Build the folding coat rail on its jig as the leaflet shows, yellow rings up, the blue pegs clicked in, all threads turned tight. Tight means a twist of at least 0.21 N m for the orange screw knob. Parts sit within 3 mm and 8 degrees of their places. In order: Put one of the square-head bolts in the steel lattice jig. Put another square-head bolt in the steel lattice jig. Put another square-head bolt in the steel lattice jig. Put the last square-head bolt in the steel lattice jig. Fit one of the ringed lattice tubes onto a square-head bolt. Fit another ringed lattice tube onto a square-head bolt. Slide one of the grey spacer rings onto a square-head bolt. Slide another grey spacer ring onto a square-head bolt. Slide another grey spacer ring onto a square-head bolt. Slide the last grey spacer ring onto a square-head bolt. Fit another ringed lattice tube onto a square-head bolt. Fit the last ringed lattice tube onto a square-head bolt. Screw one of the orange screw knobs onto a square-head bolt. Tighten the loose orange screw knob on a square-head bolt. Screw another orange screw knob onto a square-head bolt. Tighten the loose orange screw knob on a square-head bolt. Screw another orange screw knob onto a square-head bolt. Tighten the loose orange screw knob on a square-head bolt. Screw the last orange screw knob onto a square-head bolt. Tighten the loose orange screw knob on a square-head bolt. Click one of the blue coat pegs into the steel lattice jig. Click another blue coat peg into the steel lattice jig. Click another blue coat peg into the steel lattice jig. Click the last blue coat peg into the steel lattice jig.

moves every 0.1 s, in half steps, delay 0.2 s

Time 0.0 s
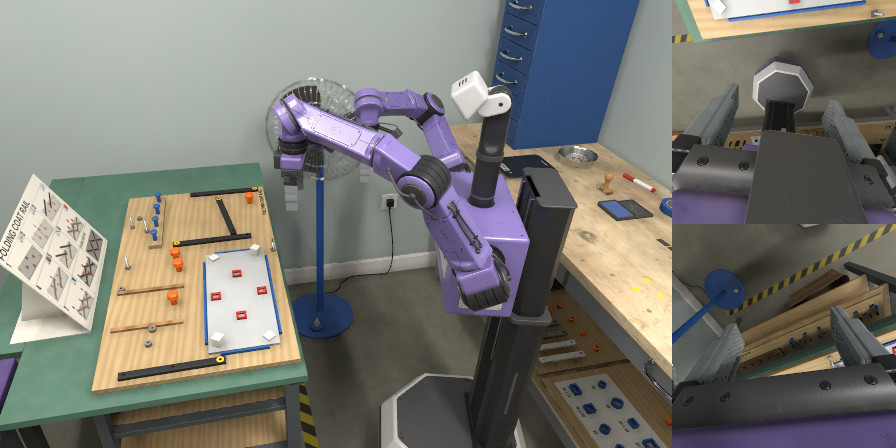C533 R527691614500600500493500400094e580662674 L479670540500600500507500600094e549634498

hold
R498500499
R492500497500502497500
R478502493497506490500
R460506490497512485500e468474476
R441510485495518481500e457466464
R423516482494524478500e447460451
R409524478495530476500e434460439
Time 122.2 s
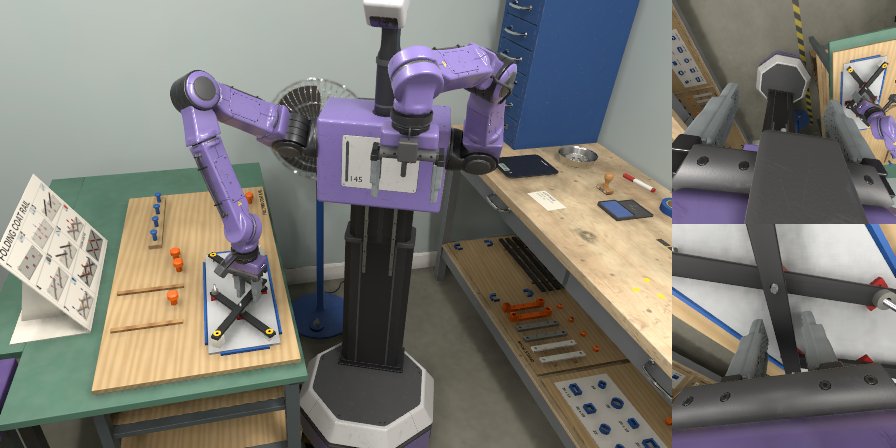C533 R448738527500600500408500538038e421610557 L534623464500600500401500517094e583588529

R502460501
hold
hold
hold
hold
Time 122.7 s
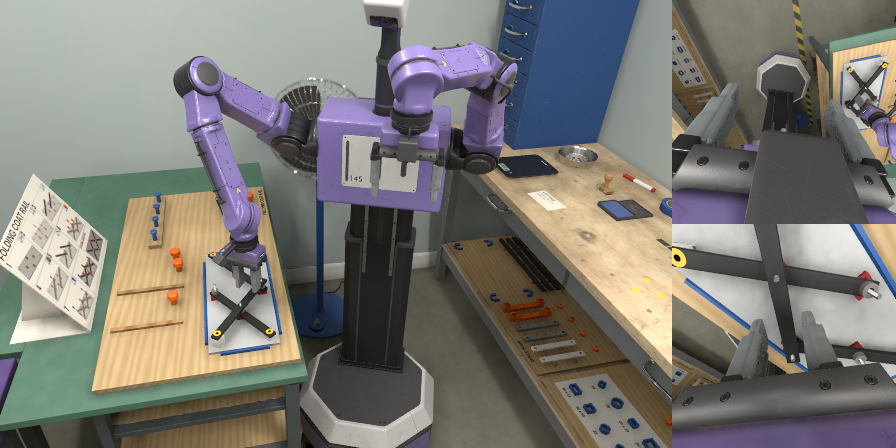C533 R448730527500600500408500538038e422604564 L534623464500600500401500517094e583588529

hold
B500500495
B500500488
B500500478
R497500500 L497500500 B500500469
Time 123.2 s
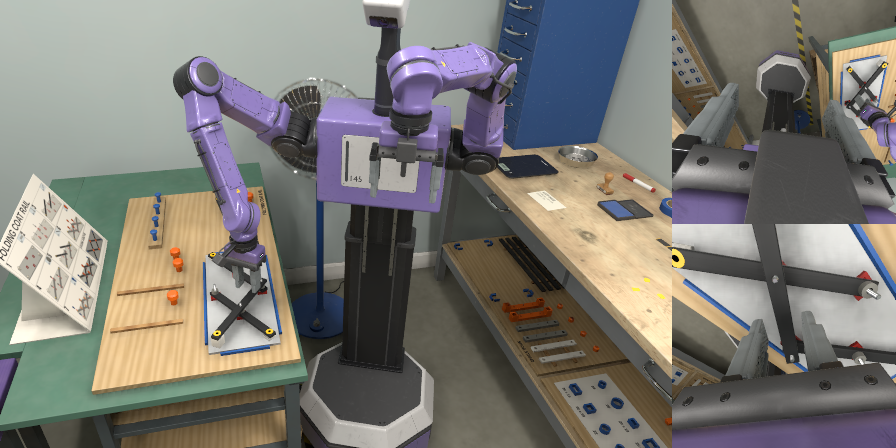C533 R447730528500600500408500539038e422604564 L533623464500600500402500518094e583588529

B500500459
R498500503 L496500502 B500500451
B500500444
B500500438
L499500502 B500500431
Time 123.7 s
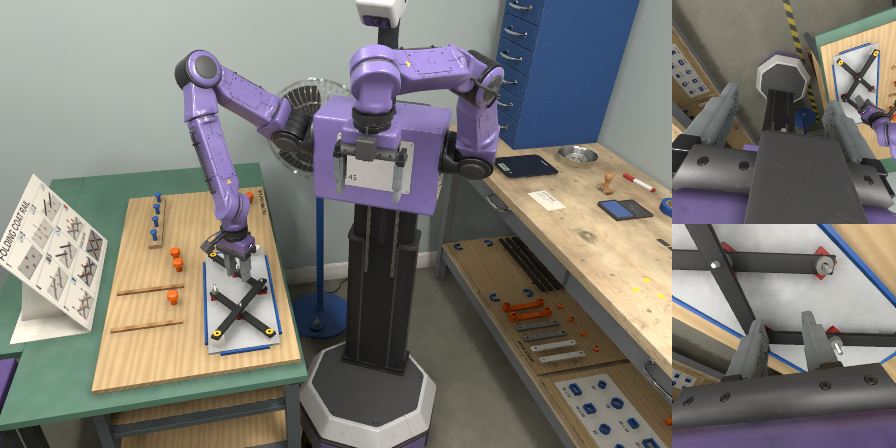C533 R439730541500600500414500551038e419604578 L516624465500600500405500531094e575588524

B500500426
R499500502 B500500421
B500500418
L499498502 B500500415
B500500413
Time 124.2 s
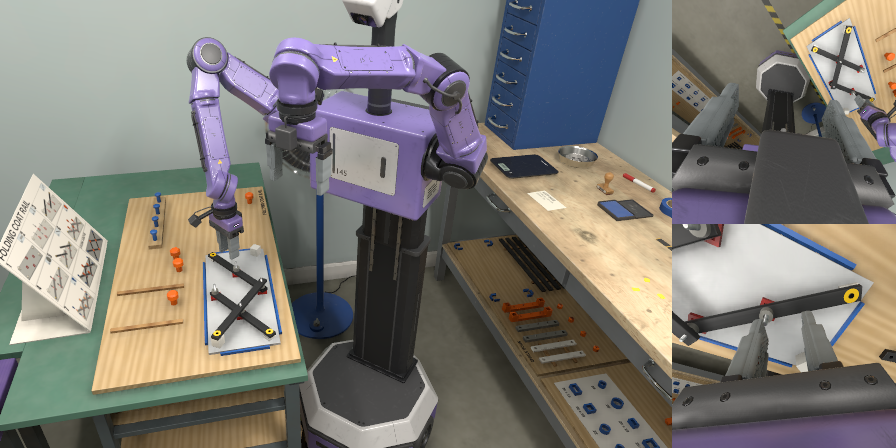C533 R429730565500600500428500569038e419604608 L486624474500600500414500552094e556588518

B500500412
B500500413
B500500415
B500500417
B500500421
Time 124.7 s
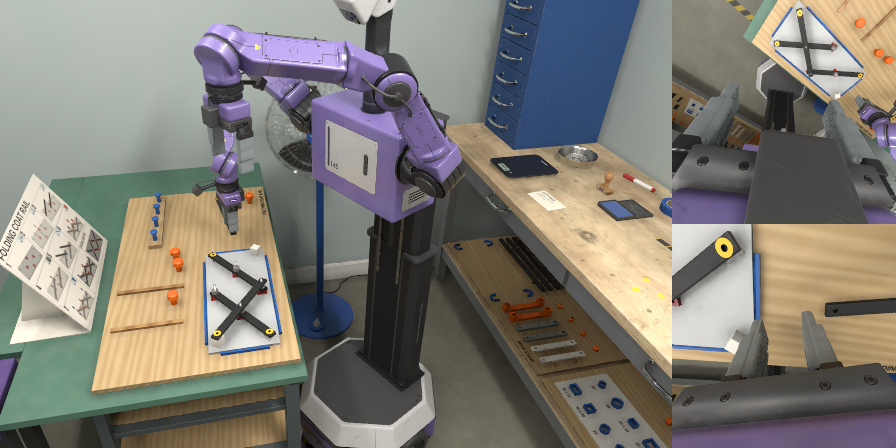C533 R425730603500600500455500589038e429604644 L449624499500600500437500577094e531588516

B500500425
B500500431
B500500436
L502500497 B500500444
B500500451
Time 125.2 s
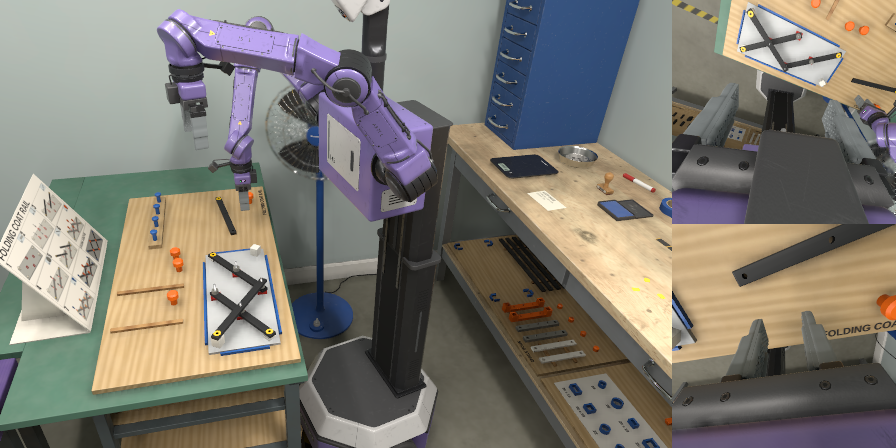C533 R431730633500600500481500598038e446604672 L426623526500600500460500591094e509588521

B500500460
R500500497 B500500468
B500500477
R500500497 B500500486
R500498497 L501500496
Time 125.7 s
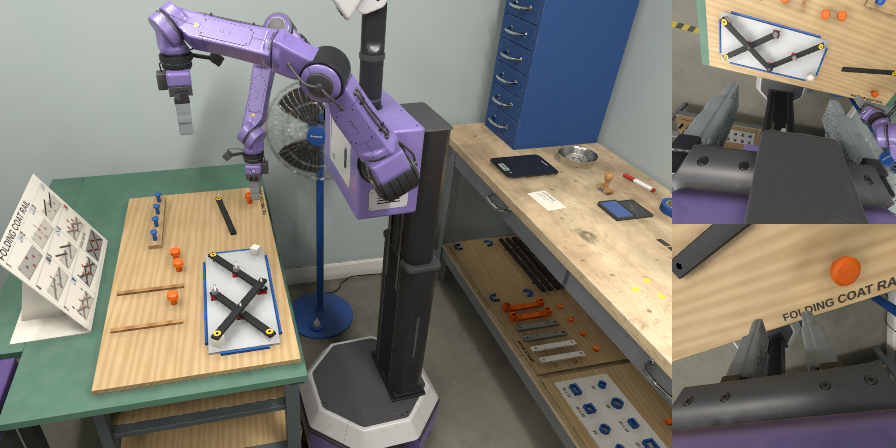C533 R438731649500600500496500600038e460604686 L417623544500600500474500597094e498588527

hold
hold
hold
hold
hold
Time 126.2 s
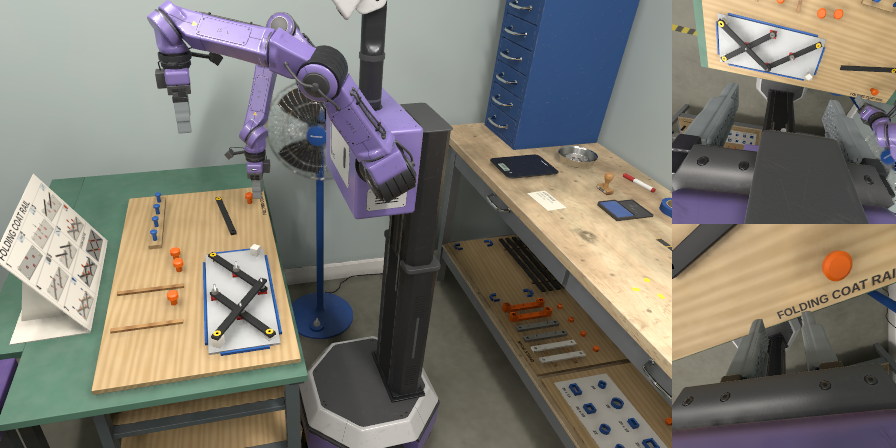C533 R439730650500600500498500600038e462604688 L416623545500600500476500597094e496588528

R497492498500474500500
R490482493500446500500
R473478482500418500500
R456482471500402500500
R438492460500388500500
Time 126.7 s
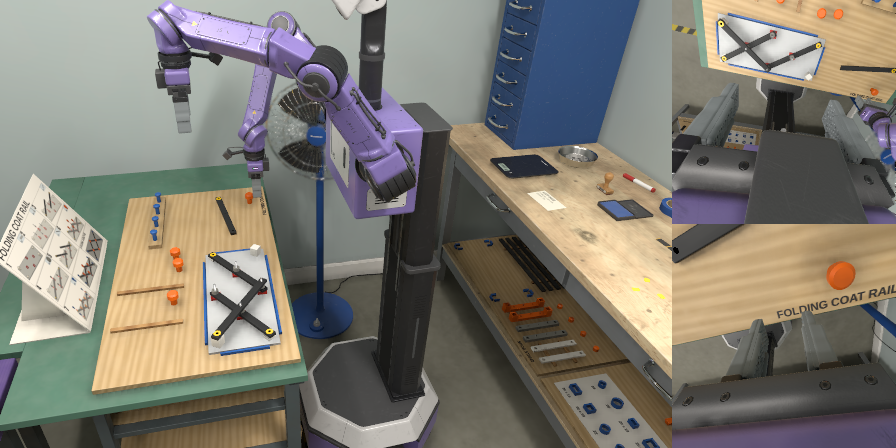C533 R438729649500600500478500597038e463604688 L416623545500600500476500597094e496588528

R424500452500380500500
R415512447500376500500e444538467
R417522447500374500500e441544462
R434538457500380500500e444548465
R453550469497386500500e454548472
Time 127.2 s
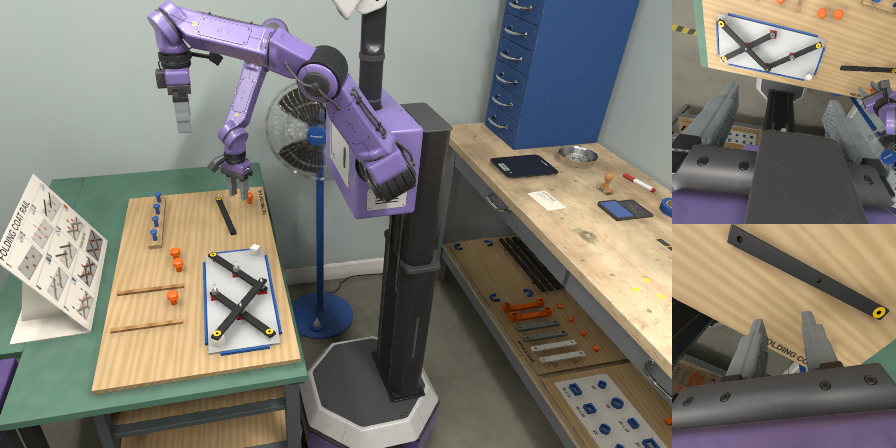C533 R423728640500600500410500544038e456609685 L416624545500600500476500597094e496588528

R475552483497402500500e465542480
R488542493499418502500
R497526498499448502500
hold
hold
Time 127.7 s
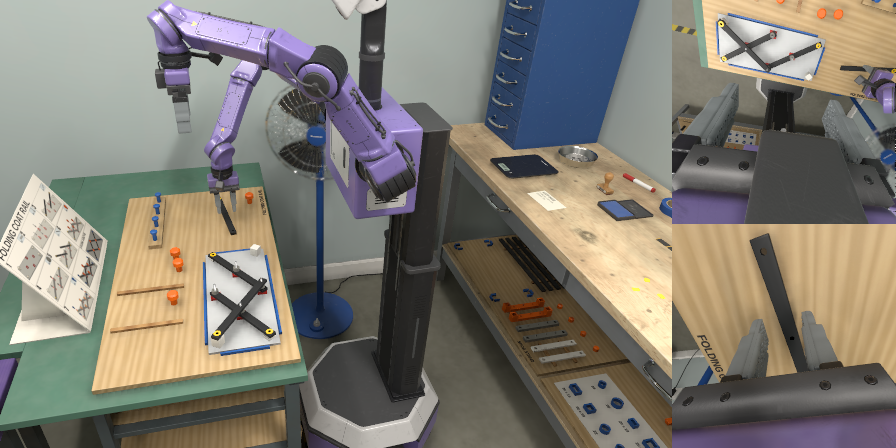C533 R415738634501600500405501468038e446618678 L416623545500600500476500597094e496588528

hold
hold
R500510500
R502522501
R502536501
R500542500
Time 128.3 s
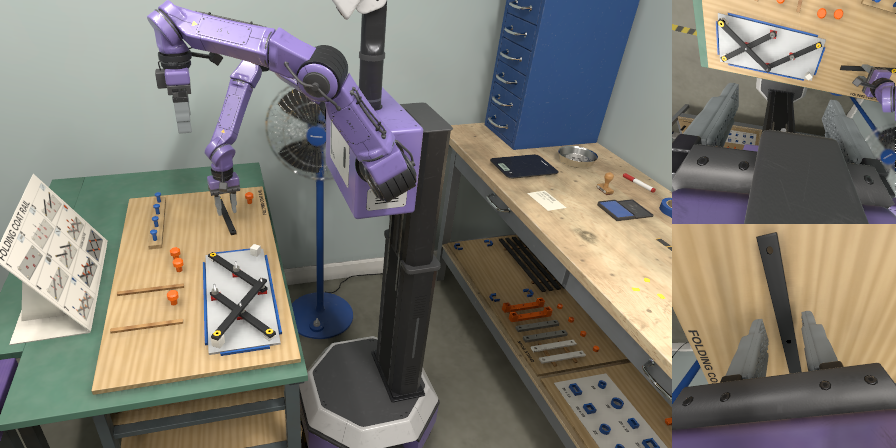C533 R415739634500600499407500463038e445620678 L416623545500600500476500597094e496588527

R500538500502500501500
R500528500
R503514500
R501506498500500500462
R500500500
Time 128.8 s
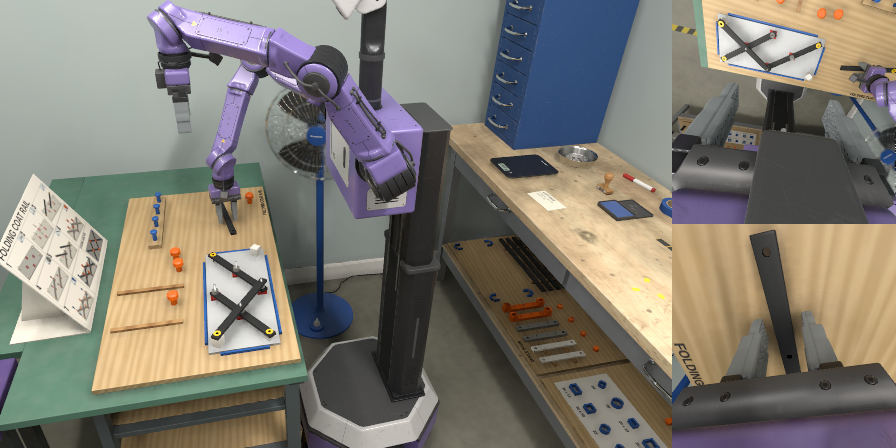C533 R415747634500600500407500462038e442624676 L416623545500600500476500597094e496588527

R500500500
hold
R500498500
R500492500
R500482500
R500470500
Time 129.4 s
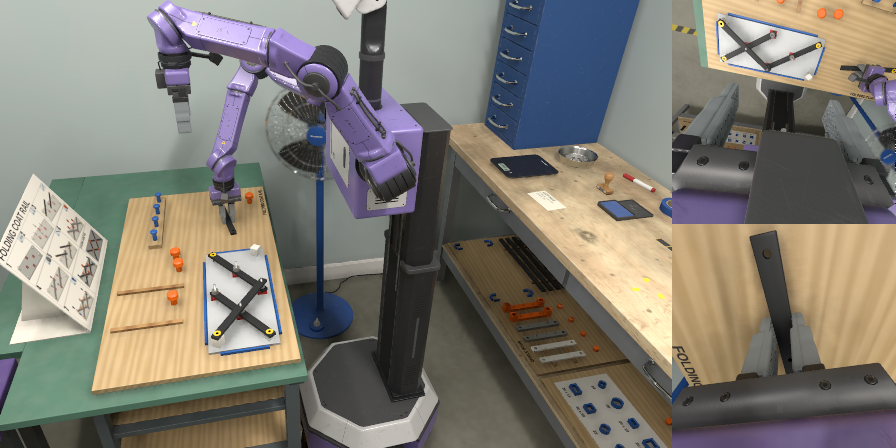C533 R415748634500600500407500462019e442625675 L416623545500600500476500597094e496588527

R500458500
R503444500
R501432496500502500500
R499422472500508500500
R498420440500516500500e512458474
